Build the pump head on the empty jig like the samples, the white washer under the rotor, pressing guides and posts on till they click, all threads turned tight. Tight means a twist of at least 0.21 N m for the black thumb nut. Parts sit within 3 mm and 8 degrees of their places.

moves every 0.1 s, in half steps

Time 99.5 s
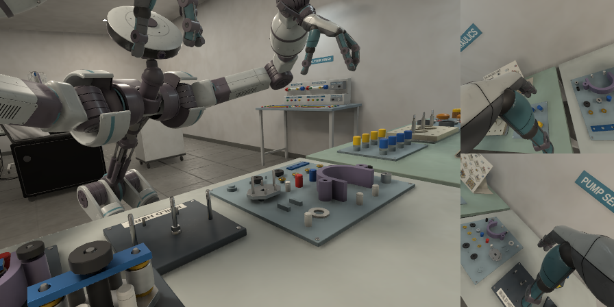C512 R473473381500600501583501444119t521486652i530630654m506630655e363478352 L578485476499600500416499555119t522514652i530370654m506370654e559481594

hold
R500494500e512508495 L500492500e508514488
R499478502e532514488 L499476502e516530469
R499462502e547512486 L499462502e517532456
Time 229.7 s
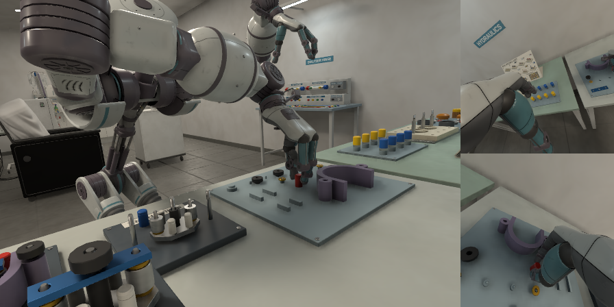C512 R538549410500600500537500407005t522539653i524574655m509555593e442469363 L563470529499600500416499555119t522514652i530370654m506370654e535482636

Rt500503499i500496498m500500499
Rt501507498i501492497m500500496
Rt502511497i502489496
R500498500m500500496
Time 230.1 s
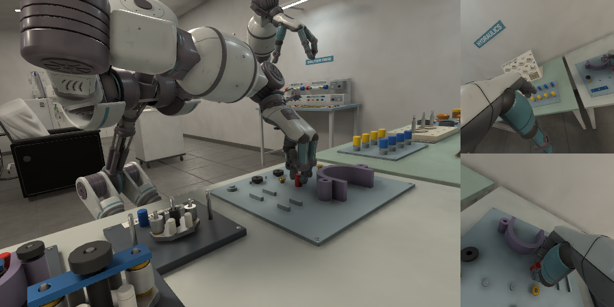C512 R538549410500600500537500407004t521540653i524572655m509555590e442469363 L563470529499600500416499555119t522514652i530370654m506370654e535482636

R496482499t502511497i502489497m500500496
R487464494m500500496
R453462480500496500500m500500496
R417472464500490500500m500500496
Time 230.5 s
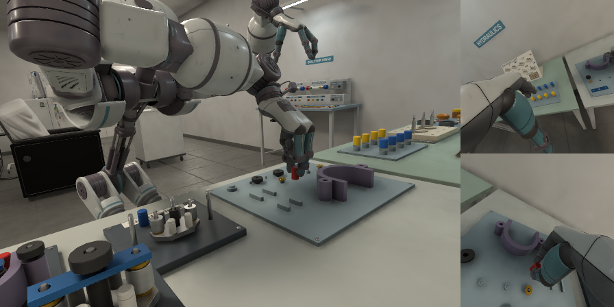C512 R534543408500600500538500407003t521541653i524572655m509555585e437466361 L563470529499600500416499555119t522514652i530370654m506370654e535482636

R395486453500488500500e375490454
R389492448500488500500m500500496
R388496449500488500500
R389496451502488501500
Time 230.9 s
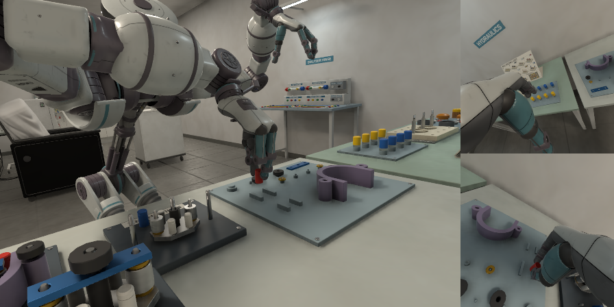C512 R510540397501600500546499411003t521541653i525572655m509555581e407467351 L563470529499600500417499555119t522514652i530370654m506370654e535482636

R389496451500488503500m500501498e343516482
R389496451500488503500e341524494
R391496452500488500500e339532508
R396498454500490500500
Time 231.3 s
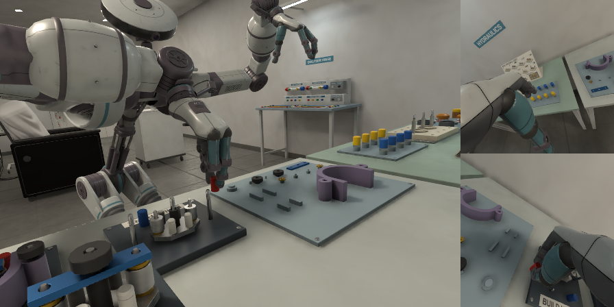C512 R486540387501600500554500416003t521541653i525572655m509556579e372472350 L563470529499600500417499555119t522514652i530370654m506370654e534482636

R412498460500492500500
R431498469500492503500
R458508482500494503500
R478516489
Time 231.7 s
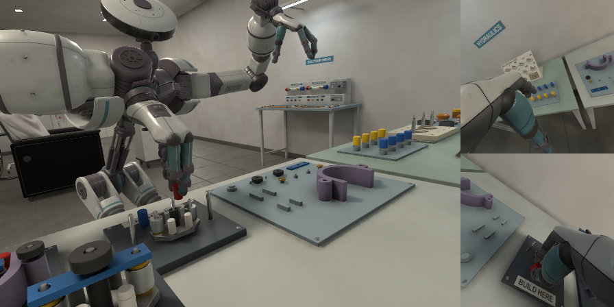C512 R470540380500600500559500419003t521541653i525572655m509556579e348480354 L563469529499600500417499555119t522514652i530370654m506370654e535482636

R491516495
R498510499
R500504500
R500502500
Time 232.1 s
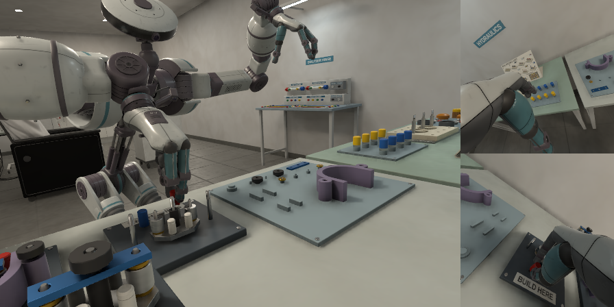C512 R469542379500600500559500420003t521541653i525572655m509556579e347481355 L563470529499600500416499555119t522514652i530370654m506370654e535482636

hold
hold
R500502500497500497500t503510497
R502506501495500493500
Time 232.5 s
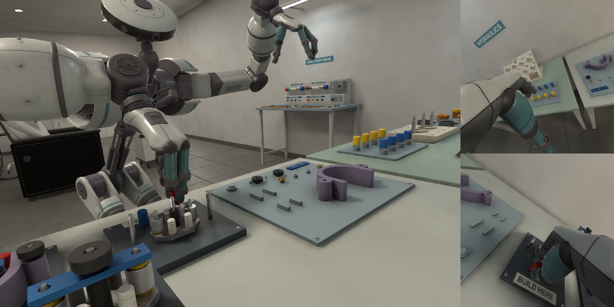C512 R469543379501600499559498420003t521541653i525572655m509556579e347482355 L563470529499600500416499555119t522514652i530370654m506370654e535482636

R502514501497500495500
R500520500
R500520500
R500514500
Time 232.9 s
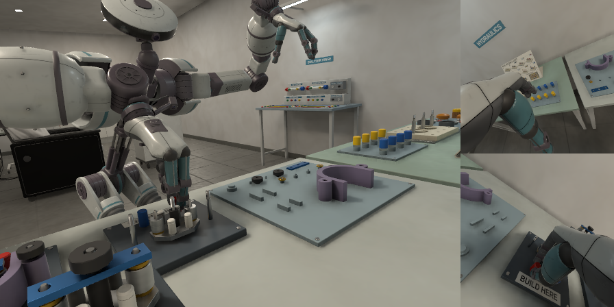C512 R470546379503600498559497420003t522541652i525573655m509556579e346483355 L563470529499600500416499555119t522514652i530370654m506370654e535482636

R500506500
R500502500
hold
hold
Rt502508498i501492497
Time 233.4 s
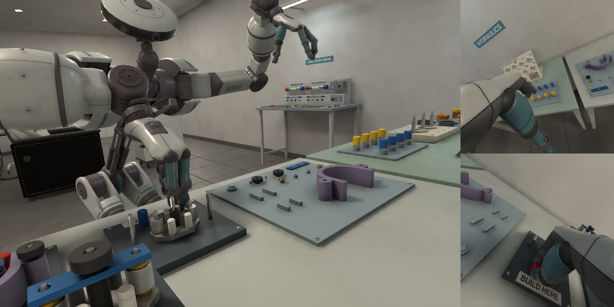C512 R470547379503600498559496420003t522541652i525572655m509556579e346483355 L563470529499600500416499555119t522514652i530370654m506370654e535482636

Rt501503499i500497499
Rt500499500i500501500
hold
Rt500499500i500501500
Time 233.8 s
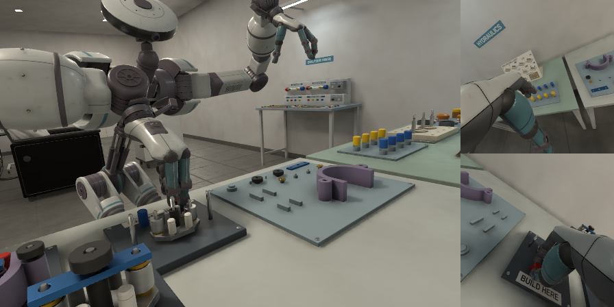C512 R470547379503600498559496420006t522539653i524574655m509556579e346483355 L563470529499600500416499555119t522514652i530370654m506370654e535482636

Rt500499500
Rt500497500i499503500
Rt500494500i499507499m500499503
Rm500498505
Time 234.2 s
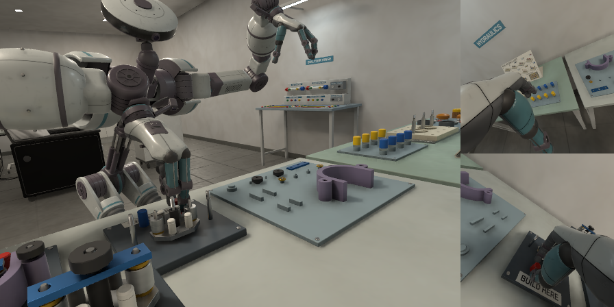C512 R470547379503600498559496420012t521535653i524579655m509555580e346483355 L563470529499600500416499555119t522514652i530370654m506370654e535482636

Rt500498501i499504500m500499509
R500496500m500501506
R500482500t500502500m500500504
R500462500t500502500m500500503
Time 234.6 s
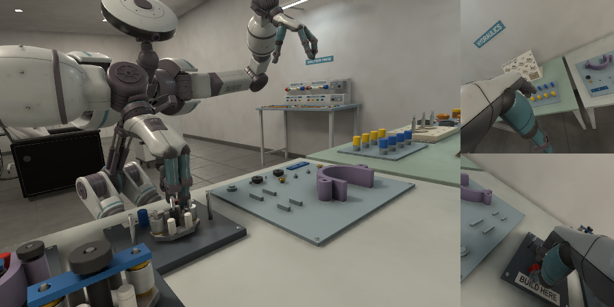C512 R470544379503600498559496420013t521534653i523581655m509555588e346483355 L563470529499600500416499555119t522514652i530370654m506370654e535482636

R500440500m500500503e497482503
R500428500m500500503e496478502
R499442502m500500503e499484502
R499464502e500492500
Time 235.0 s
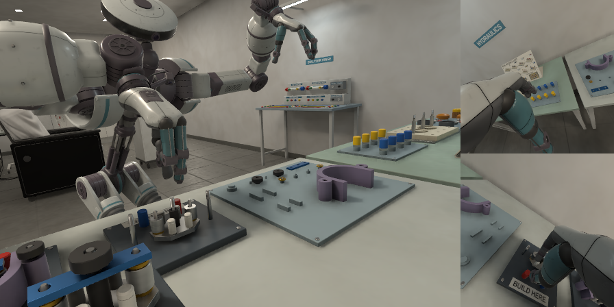C512 R469531379503600498559496420012t521535653i523581655m509554591e345479356 L563470529499600500416499555119t522514652i530370654m506370654e534482636

R501482498m500500502e503494500
hold
hold
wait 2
Rt499495501i499507501
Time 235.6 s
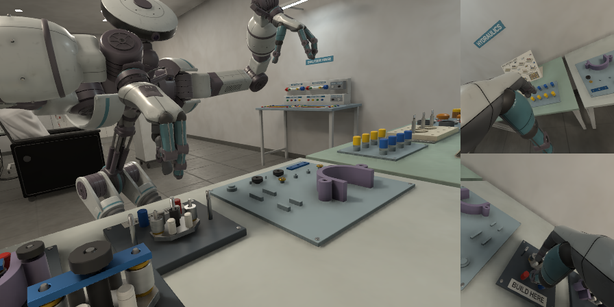C512 R470530379503600498559496420012t521535653i523581655m509554593e346479356 L563470529499600500416499555119t522514652i530370654m506370654e535482636

Rt499480503i498523503
Rt500463501i499538500
Rt501458497i500539496
Rt501469496i501526495
